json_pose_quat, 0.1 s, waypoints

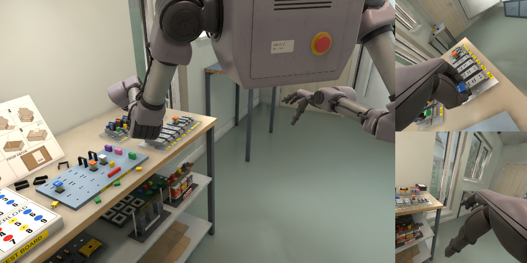R 316 -240 211, 45 38 -81, 89 -17 42, 96, tips 15 -12 123, 26 105 124, 5 106 125, -16 106 122, -40 102 103. L 546 318 104, 0 0 -100, -75 66 0, 16, tips 15 -31 124, 22 -62 125, 5 -62 125, -12 -43 56, -28 -40 51. Base. Camera -650 342 655, 88 -19 -44, -23 -97 -3
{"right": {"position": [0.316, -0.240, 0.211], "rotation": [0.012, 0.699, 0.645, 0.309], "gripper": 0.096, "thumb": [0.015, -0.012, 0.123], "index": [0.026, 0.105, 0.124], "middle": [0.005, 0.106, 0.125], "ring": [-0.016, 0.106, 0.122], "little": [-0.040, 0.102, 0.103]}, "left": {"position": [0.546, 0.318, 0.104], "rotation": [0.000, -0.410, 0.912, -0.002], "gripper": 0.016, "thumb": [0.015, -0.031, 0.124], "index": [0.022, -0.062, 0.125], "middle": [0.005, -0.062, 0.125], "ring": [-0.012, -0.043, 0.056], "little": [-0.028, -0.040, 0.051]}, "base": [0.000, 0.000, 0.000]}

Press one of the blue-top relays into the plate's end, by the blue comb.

{"right": {"rotation": [0.011, 0.698, 0.645, 0.310]}, "left": {"position": [0.571, 0.282, 0.089], "rotation": [0.000, -0.396, 0.918, 0.003], "gripper": 0.002, "thumb": [0.020, -0.066, 0.107], "index": [0.020, -0.043, 0.117], "middle": [0.005, -0.043, 0.116], "little": [-0.027, -0.039, 0.051]}}
